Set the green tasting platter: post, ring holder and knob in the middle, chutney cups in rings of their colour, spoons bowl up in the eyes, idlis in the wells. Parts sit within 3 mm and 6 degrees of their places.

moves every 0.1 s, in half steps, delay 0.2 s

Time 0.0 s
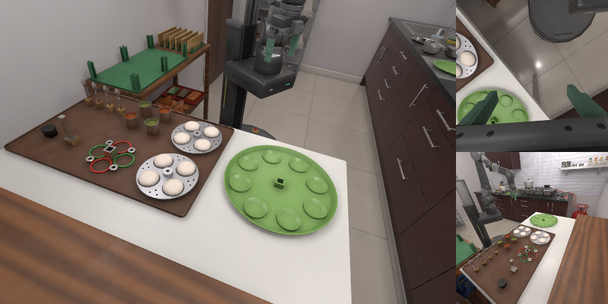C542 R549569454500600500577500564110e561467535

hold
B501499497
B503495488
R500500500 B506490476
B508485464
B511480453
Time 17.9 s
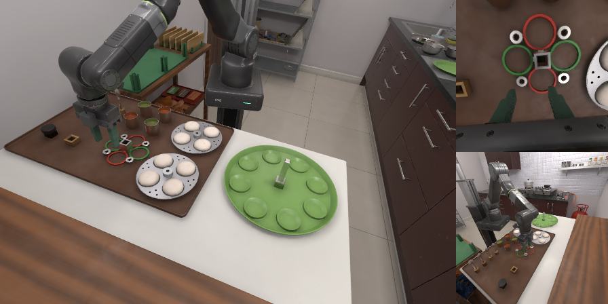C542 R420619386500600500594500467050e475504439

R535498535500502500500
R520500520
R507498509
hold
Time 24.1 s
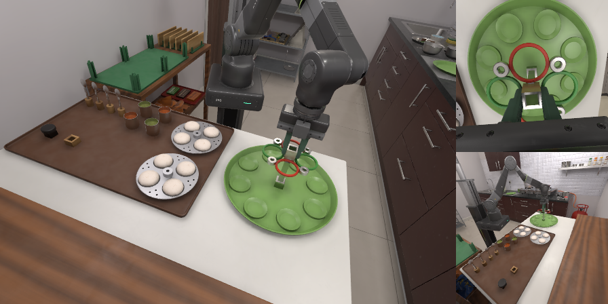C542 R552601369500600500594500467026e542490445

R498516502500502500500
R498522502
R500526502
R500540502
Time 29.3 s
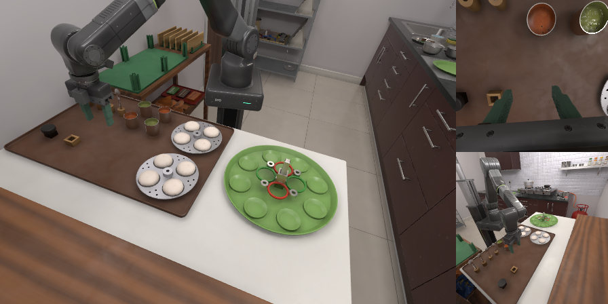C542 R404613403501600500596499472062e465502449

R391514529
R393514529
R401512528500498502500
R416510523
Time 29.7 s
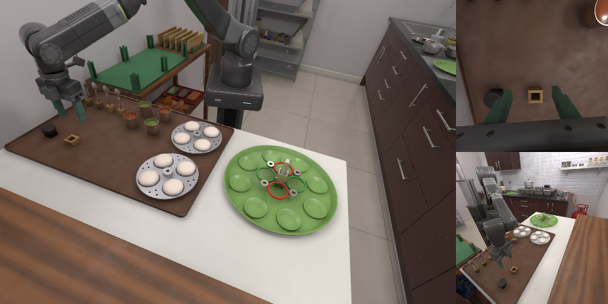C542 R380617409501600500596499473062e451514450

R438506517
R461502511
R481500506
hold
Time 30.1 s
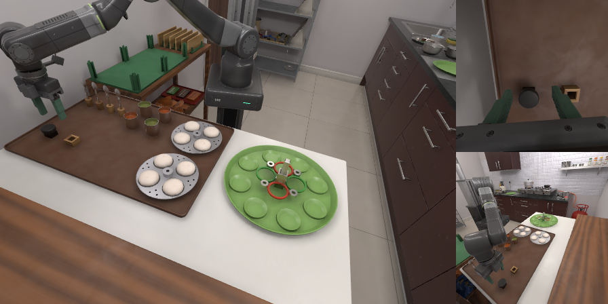C542 R366619413501600500597499474062e443524451

hold
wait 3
R506496501
hold
hold
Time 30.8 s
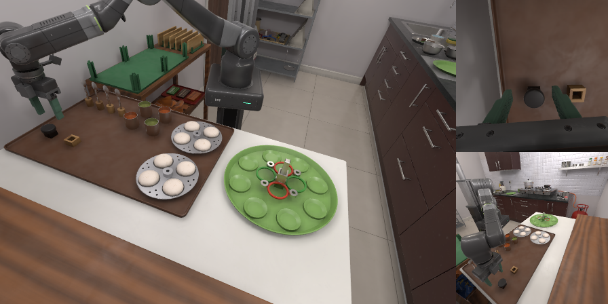C542 R365619413500600500597500474062e442524451

hold
R497504484500502500500
R493512469500506500500
R493526465500508500500
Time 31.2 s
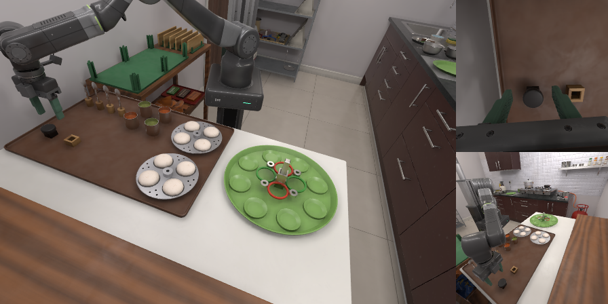C542 R365619412500600500596500474062e442526450

R494532475500508500500
R497536488
R500534496
R502520500
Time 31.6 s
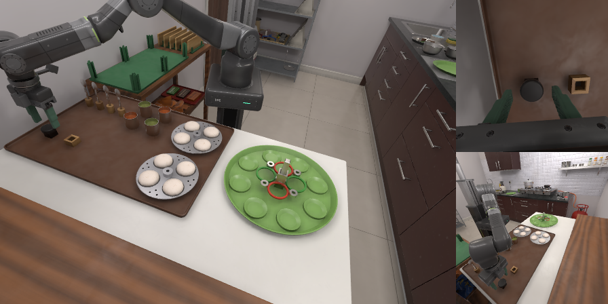C542 R364625406501600500595499469062e440534446

R502504502
hold
R502498502500500502475
hold
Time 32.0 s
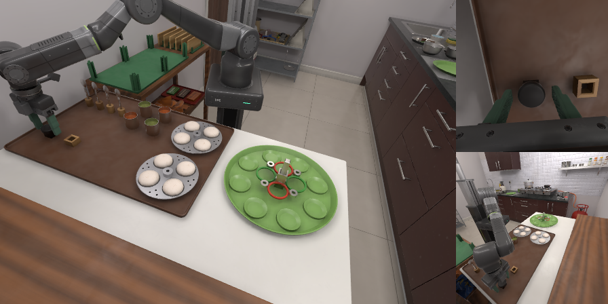C542 R364629405501600500595499469062e440536446

hold
hold
hold
hold
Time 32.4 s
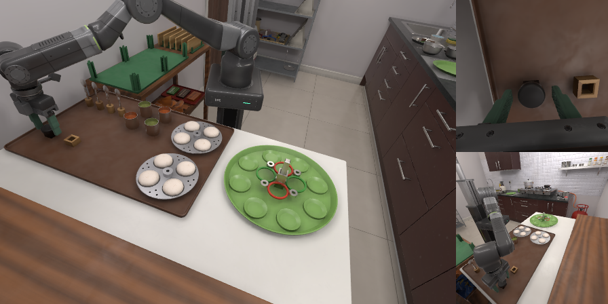C542 R364629405500600500595500469044e440535446

hold
R502498502500500500496
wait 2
R514476499
R533456495
R563448489
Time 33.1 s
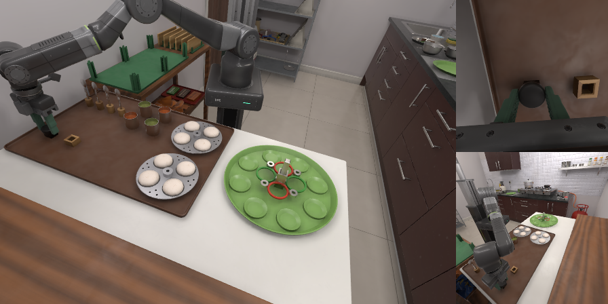C542 R364627405500600500595500469041e441534446

R588454484
R600460481
R606466479
R608474479500502498500
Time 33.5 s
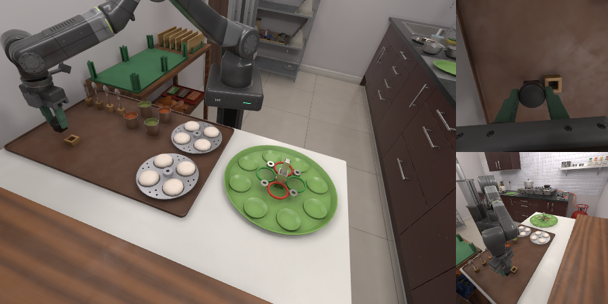C542 R381618402499600500595501469041e452517446

R608476479
R608480481
R608480481
R608482479
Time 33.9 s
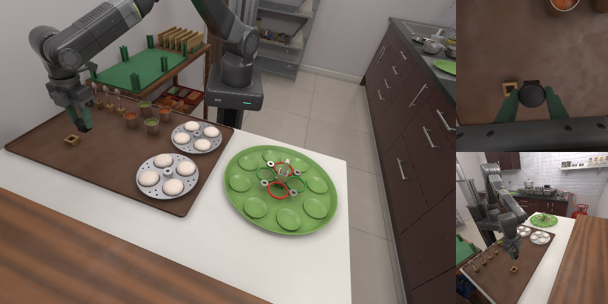C542 R404613398500600500595500468041e466504446

R608484479
R608486479
R608486479
R610486479
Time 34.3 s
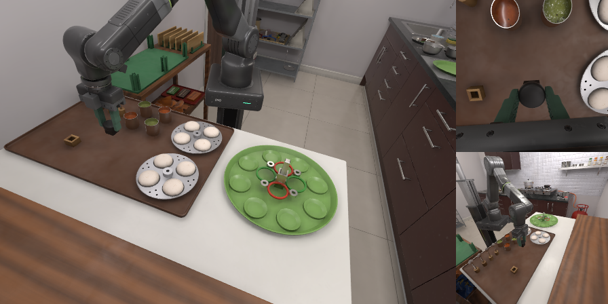C542 R427610393500600500595500468041e480496446

R610488479
R608488479
R608488479
R608488479
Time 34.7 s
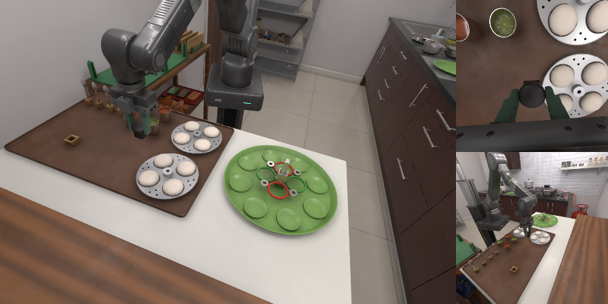C542 R450608388500600500595500468041e493490446

R608488479
R608486479
R608486481
R608484479
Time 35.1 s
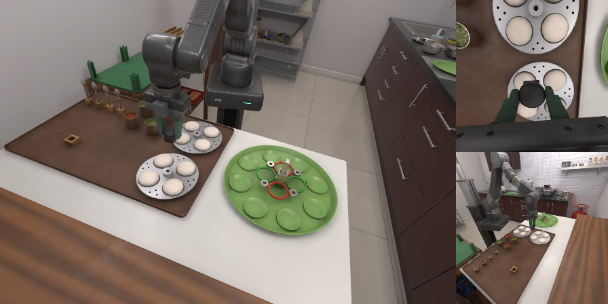C542 R477605383500600500595500468041e505486447

R608484479
R608482479
R608480481
R606482481
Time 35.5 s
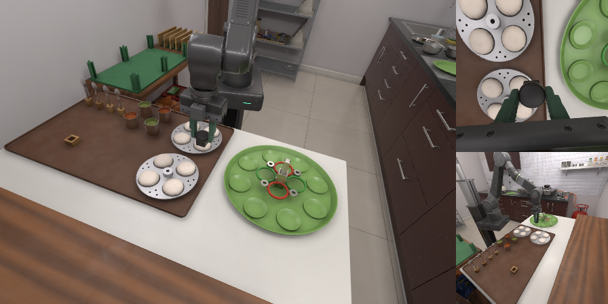C542 R497602379500600500595500468041e516484448

R606484479500502500500
R606488479
R608490479
R608494479
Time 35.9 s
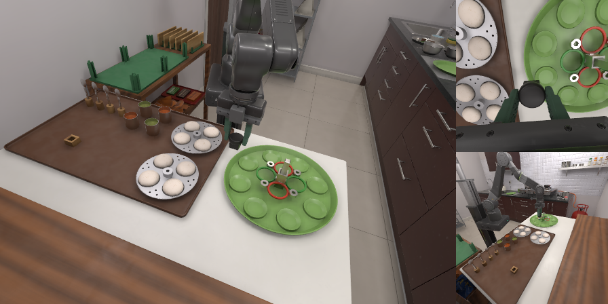C542 R520599375499600500594501467041e527485449

R606498479
R596502482
R582504485
R559502489
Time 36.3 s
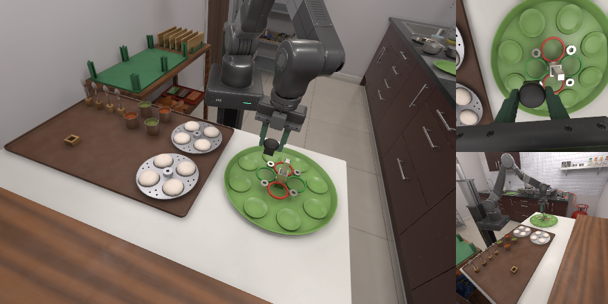C542 R543599371499600500594501467041e538488447

R539502493
R518500498498500498500
hold
hold
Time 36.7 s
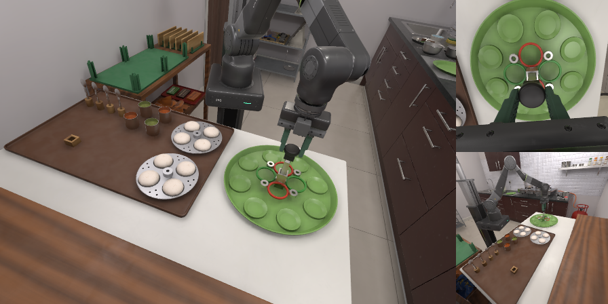C542 R552599369500600500594500467041e542490445

hold
R498498502
hold
R496498502
hold
R496498502
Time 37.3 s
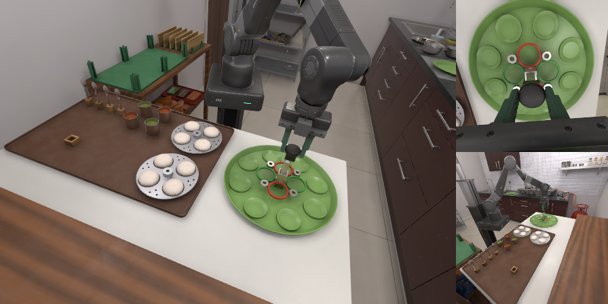C542 R552599369500600500594500467041e542489446

hold
hold
hold
R500508504
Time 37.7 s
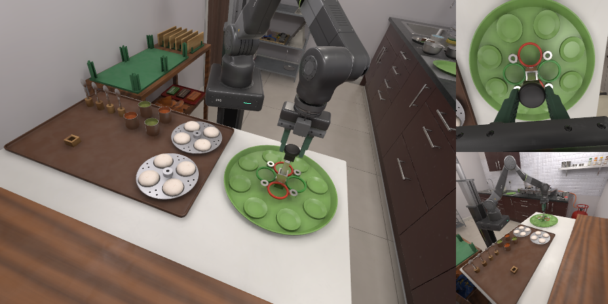C542 R552599369500600500594500467041e542489446

R500516504500498500500
R500524504
R498526502
R498526502
R500522502
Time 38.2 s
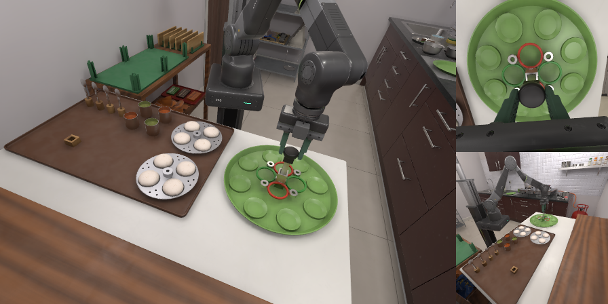C542 R552604369500600500595500468041e542491444

R500514502
hold
hold
R498500502500500500515
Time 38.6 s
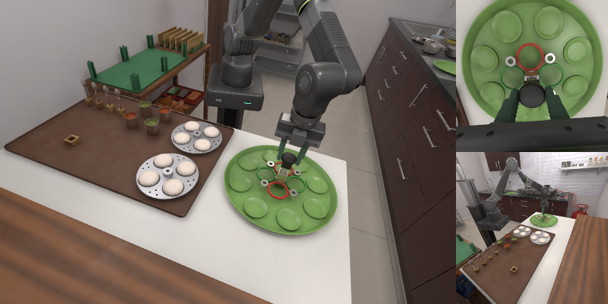C542 R552607369500600500595500468041e543492442

hold
hold
hold
R500498502
hold
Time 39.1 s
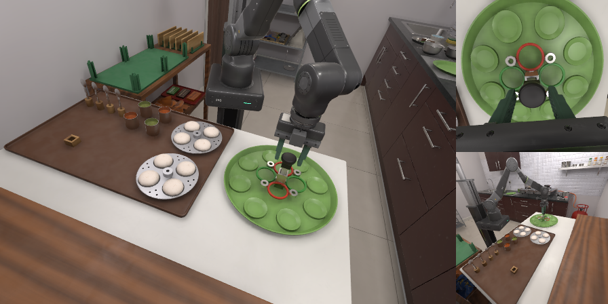C542 R552608369500600500595500468056e543493442

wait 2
R500478502
R496456504500502500508
R477444512500512500500
R456444522500522500500
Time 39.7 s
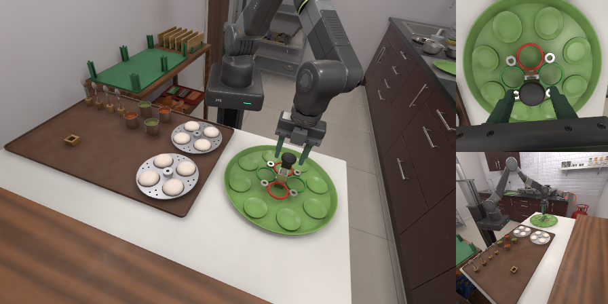C542 R552603369500600500594500467056e542491444

R431460536500528500500
R412480545500530500500
R403500548500532500500
R403510548500532500500
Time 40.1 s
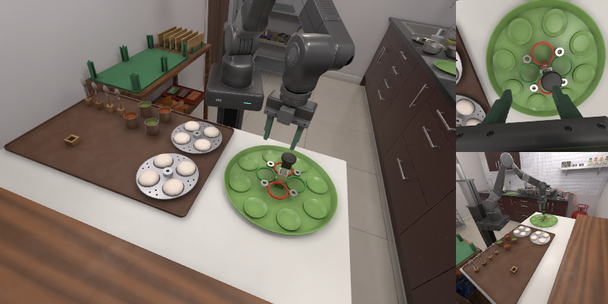C542 R535595377500600500585500447064e534484452

R403518548500532500500
R404520546500532500500
R406522546500532500500
R405522548500532502500
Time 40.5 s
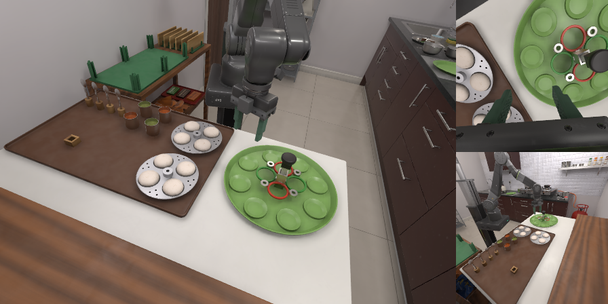C542 R517599385501600500572499431064e525480456

R405520550500532502500
R405520548500532502500
R405520548500532500500
R405520548502530500500
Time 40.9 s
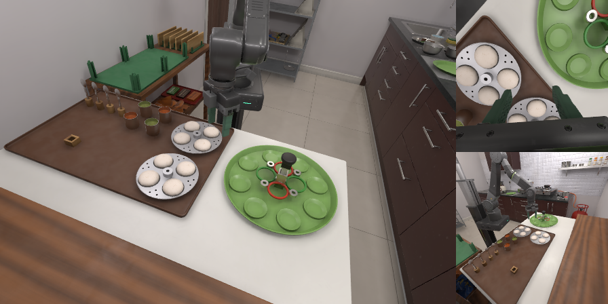C542 R494604396500600500551500414064e516479457

R405520548502532502500
R406522546500532502500
R407522548500532502500
R407522548500532500500
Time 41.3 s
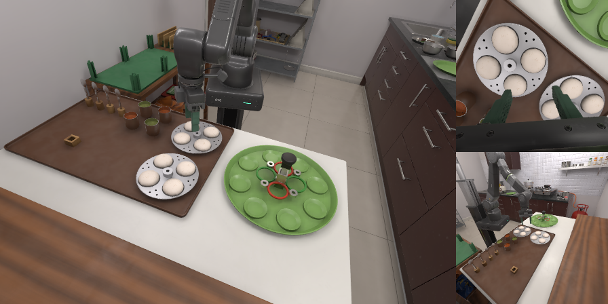C542 R476608405500600500532500405064e506480457

R408522546500532500500
R408520546500530502500
R416518543500528502500
R428516538500524502500
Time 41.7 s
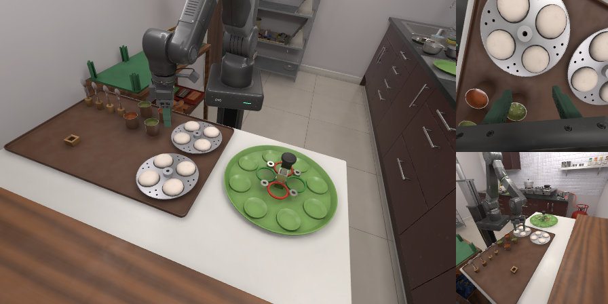C542 R456613414501600500509500400064e494482457

R450510526500518502500
R468506517500512502500
R485502509
hold
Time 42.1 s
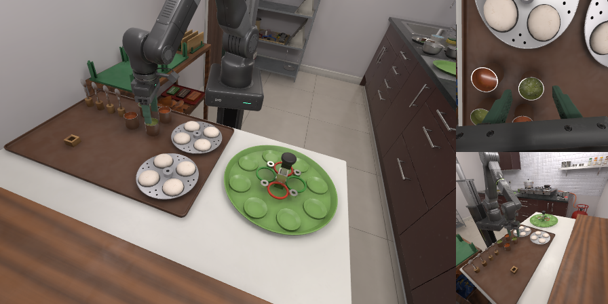C542 R444616420500600499494499400064e487484458

hold
hold
hold
hold
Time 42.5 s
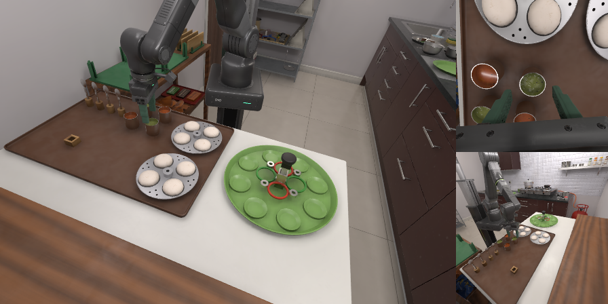C542 R443616420500600500494500400064e486485458

R506498501
hold
hold
hold
R504518500
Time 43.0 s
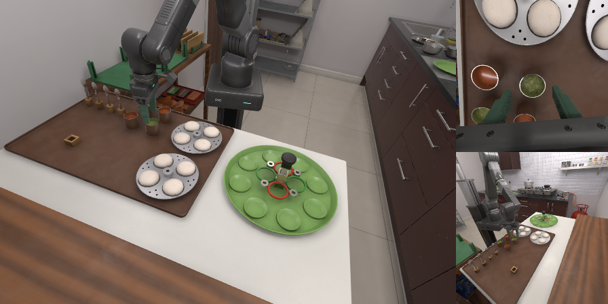C542 R443616420500600500494500400064e487484458

R504534498
R504538498
R502530500
R502516502500500500500
hold
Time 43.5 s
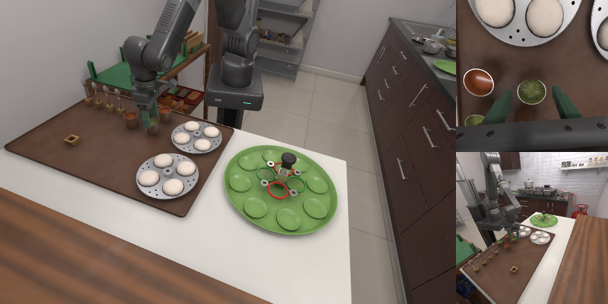C542 R444623420500600500494500400064e484488453

hold
R502498502500500500476
hold
hold
hold
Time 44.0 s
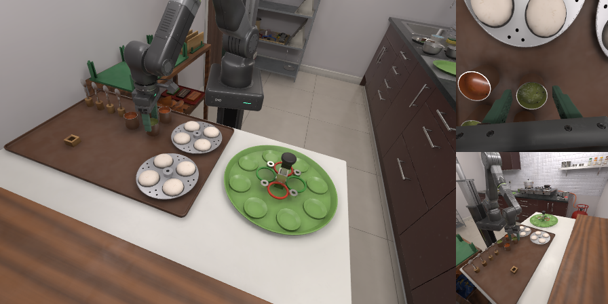C542 R444624420500600500494500400064e484489453

hold
hold
R502498502500500500495
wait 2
R512476497500502500500
R529454494
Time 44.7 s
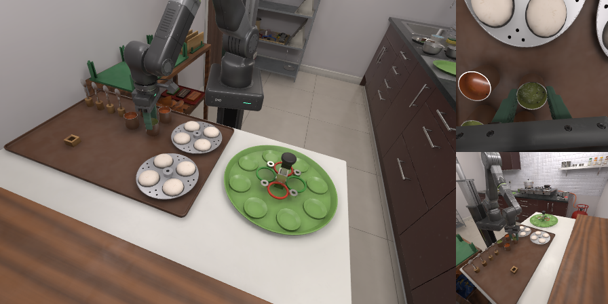C542 R444624420500600500494500400045e484489453

R559444487500504500500
R586450479500506500500
R603462475500506500500
R609472473500506500500
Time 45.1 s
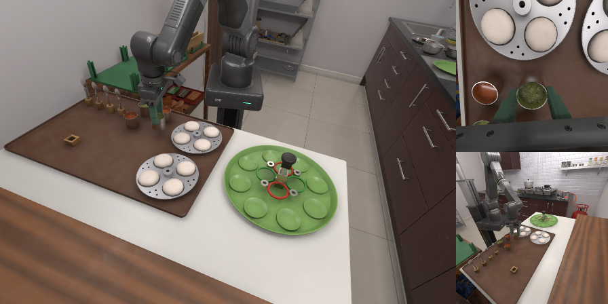C542 R455614417500600500491500400045e494482458

R611480472500506500500
R613484474500506498500
R613488474498506498500
R611492472
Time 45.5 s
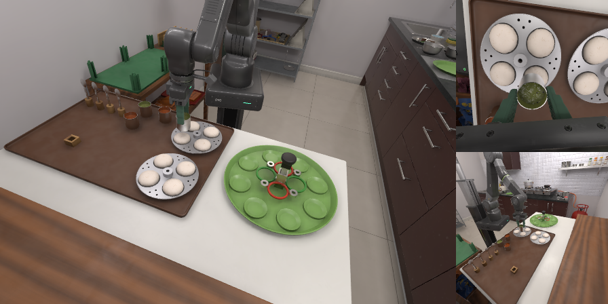C542 R479610411499600500486500401045e508478460

R611494472500504500500
R611496472500506498500
R613496472500506498500
R611496470500506498500
